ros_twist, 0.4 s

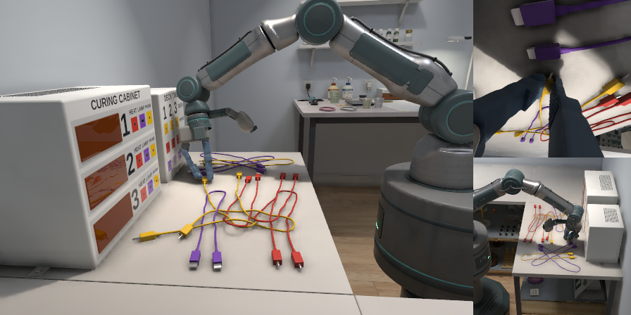R 610 252 17, -29 25 -92, -82 -56 11, 12. Base. Camera 164 904 314, 45 -84 -30, -88 -47 -3

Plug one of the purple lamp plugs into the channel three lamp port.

twist: {linear: {x: -0.001, y: -0.001, z: 0.038}, angular: {x: 0.00, y: 0.00, z: 0.00}}
gripper: {position: 0.000}
cmd_vel: {linear: {x: 0.000, y: 0.000}, angular: {z: 0.000}}
